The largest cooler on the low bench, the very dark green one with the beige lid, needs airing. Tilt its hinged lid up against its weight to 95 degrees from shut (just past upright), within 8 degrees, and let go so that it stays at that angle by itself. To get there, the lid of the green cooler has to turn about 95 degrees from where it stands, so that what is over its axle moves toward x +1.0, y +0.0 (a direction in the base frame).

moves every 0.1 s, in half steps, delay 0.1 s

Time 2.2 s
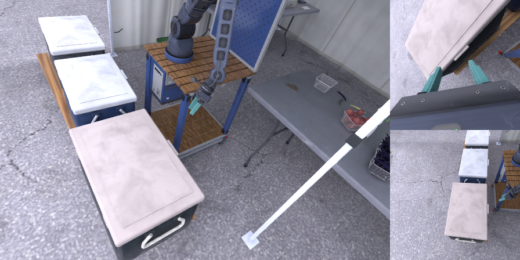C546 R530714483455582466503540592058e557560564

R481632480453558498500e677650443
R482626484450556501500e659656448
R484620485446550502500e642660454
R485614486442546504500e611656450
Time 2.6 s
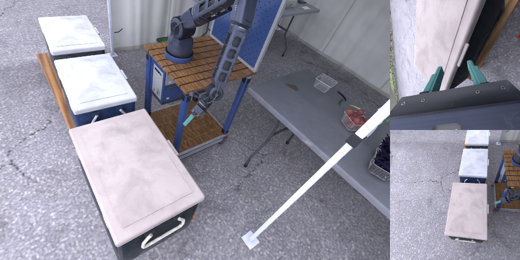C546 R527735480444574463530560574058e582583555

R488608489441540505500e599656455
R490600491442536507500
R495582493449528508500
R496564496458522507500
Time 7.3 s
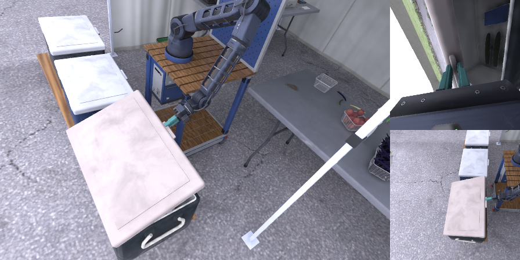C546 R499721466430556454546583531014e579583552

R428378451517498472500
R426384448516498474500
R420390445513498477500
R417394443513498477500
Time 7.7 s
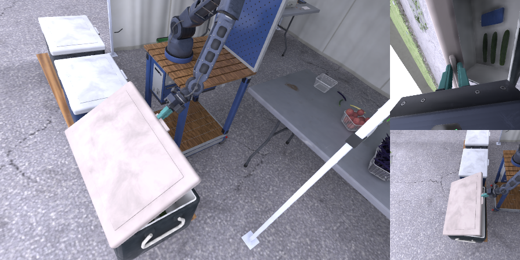C546 R489703459439569460557573538013e550563556

R411398440512498478500
R407402436512498478500
R402408432510498480500
R398414431510496480500
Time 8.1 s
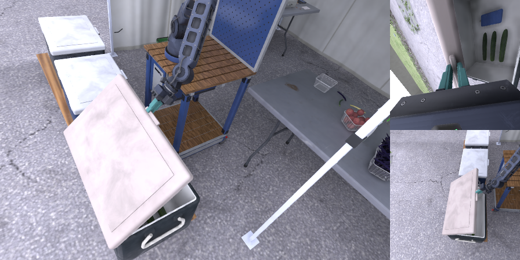C546 R476687451447577465564564543013e524554559

R396420429507496477500
R393426427503492476500
R392432425500490473500
R389438423496488472500
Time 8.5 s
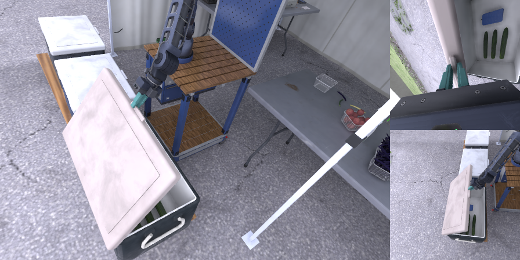C546 R461674441456584468570554546012e504553560

R385444419490486472500
R380450417486486474500
R380456417485486472500
R379462416483486471500
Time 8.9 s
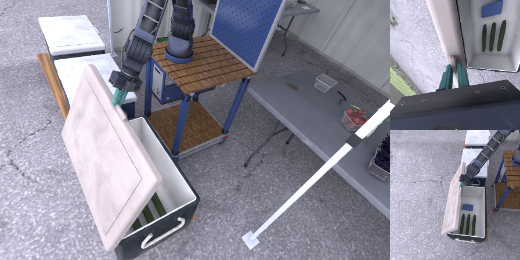C546 R444665429472589464575543550013e482556559

R379468416483486468500
R377474415482486467500
R377480415482488467500
R377486415483490465500
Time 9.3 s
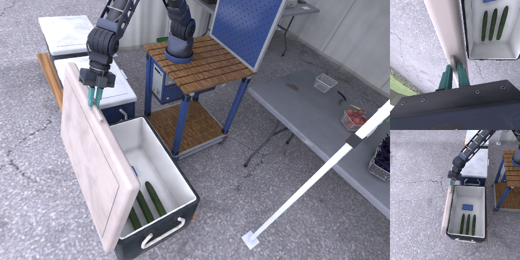C546 R427660417491590458579532552014e459567556

R377492415484490467500
R383500417486492468500
R390506421489494471500
R404510431492496473500
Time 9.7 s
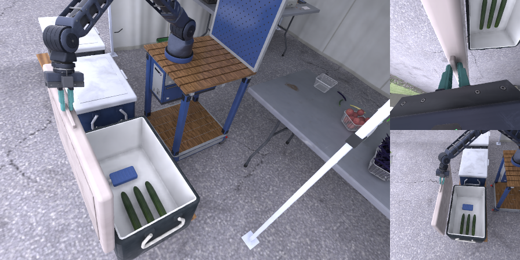C546 R408658405511588453582519554014e440587548

R418512441493496478500
R440510453494498483500
R457508466494498489500
R475506477
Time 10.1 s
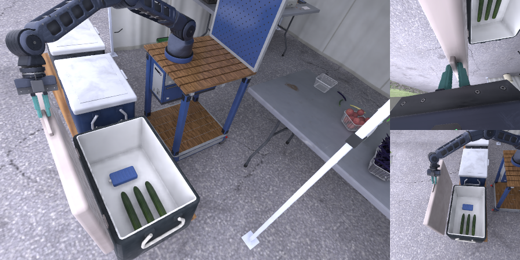C546 R396660397522585453583509555014e433607538

hold
hold
hold
hold
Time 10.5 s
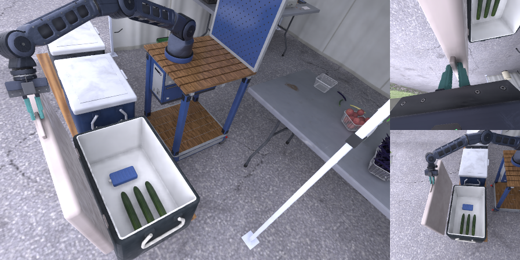C546 R394660395524585453583507555014e433611536

R503500494494500503535
hold
hold
hold
hold
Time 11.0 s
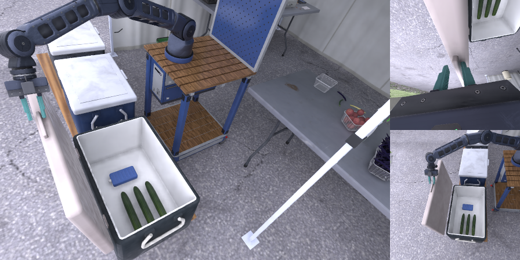C546 R393659395524584452583508555049e433610537

hold
R503508497
R500498503
R500486511500500503500
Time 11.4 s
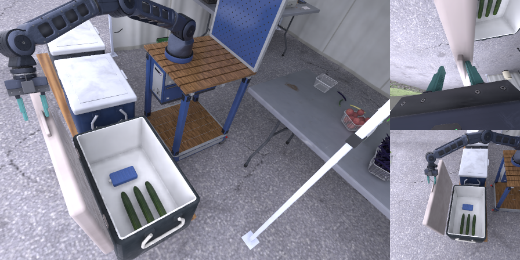C546 R393659395524584451583509555049e433609537

R501462528502502510500
R503436547502504521500
R514418559503508532500
R521414568505510542500
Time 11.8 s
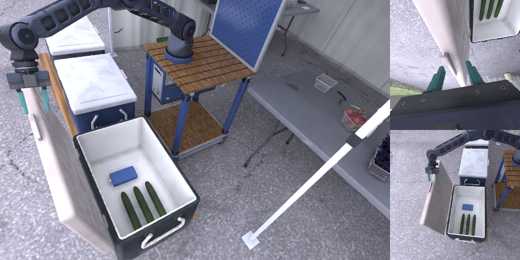C546 R394652401516586451583515554049e435597544

R532420575505512548500
R536426582505512551500
R542438587506512546500
R544448589505510539500
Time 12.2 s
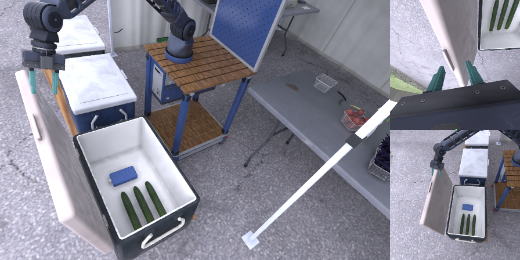C546 R399640412490588453580535549049e450573556

R539464579504508528500
R531476564
R520488540
hold
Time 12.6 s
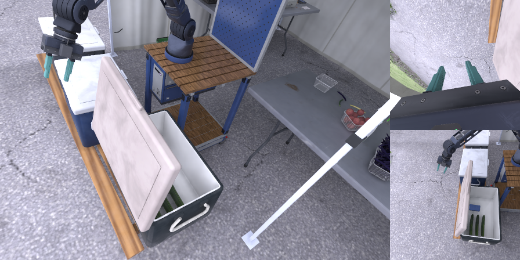C546 R404636423478587455577544547049e461560564

hold
hold
hold
hold
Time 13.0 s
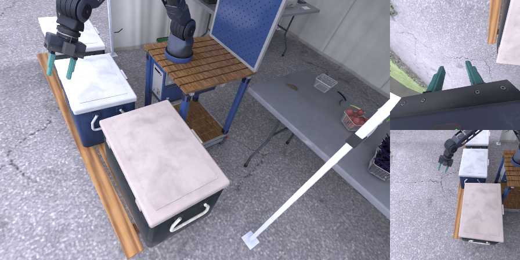C546 R405635424478587455577544547049e461559565

hold
hold
hold
hold
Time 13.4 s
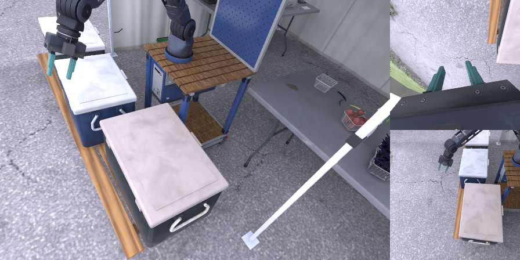C546 R405635424478587455577544547049e461559565

R512504505500500503500
R526512513499500504500
R552522526500502508500
R577534538500504511500
R604546549501504514500
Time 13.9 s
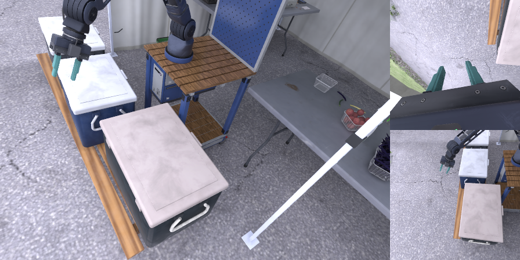C546 R411638427475586455576546546049e466556567

R624558560501504514500
R636566568501504514500
R643570572503504514500
R645572573505504513500
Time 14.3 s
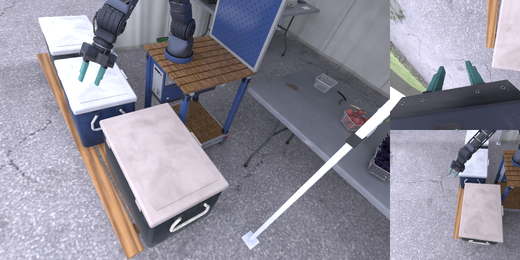C546 R430648437467584456573552545049e482548572

R645574573507504510500
R645576573507504507500
R645576573507504507500
R645580573507504507500
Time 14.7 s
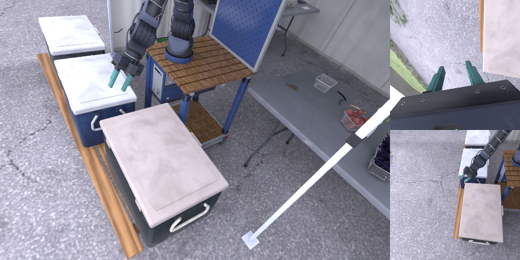C546 R453659448462583460571554545049e496544576

R643580572507504507500
R642582570507504504500
R642584570507504504500e579500497
R642586570507504504500
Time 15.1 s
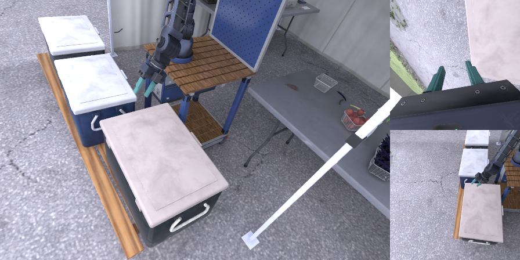C546 R475672459459583463570555545049e508543576

R642588570506504505503
R640590569
R639592568504502504504
R637594566503502506500
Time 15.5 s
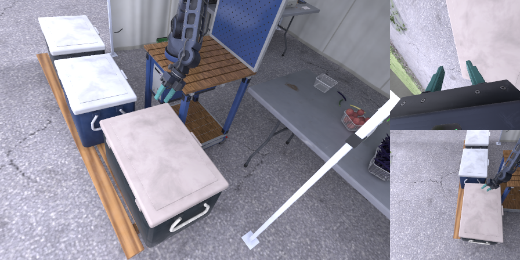C546 R496686469456583466570555546053e521545574

R635596566502502507500
R633600565500502508500
R630602565498502509503
R630604562496502510500
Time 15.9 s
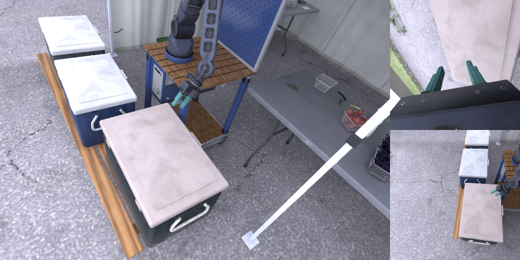C546 R517701479453582467568558545056e535550569

R626608561495502512500
R623610558493502513500e638574461
R619616557491502516500
R613620555488502519500
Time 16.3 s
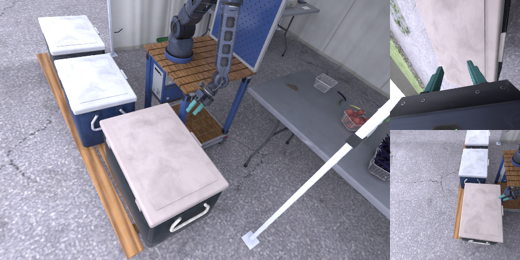C546 R536718489447577465564564542056e555560563

R607626552487500523500
R597630545486500525500
R587634542483500528500
R568630532481500526500
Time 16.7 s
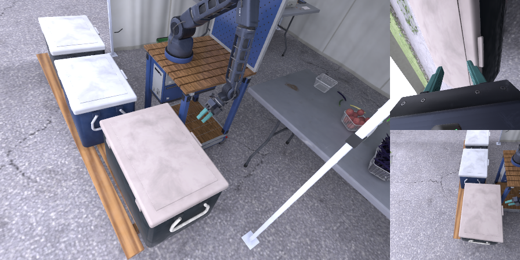C546 R552738496437567460556575537056e581579558

R551622525481500526500
R532602516484500523500
R517580508487500520500
R509552502491500513500
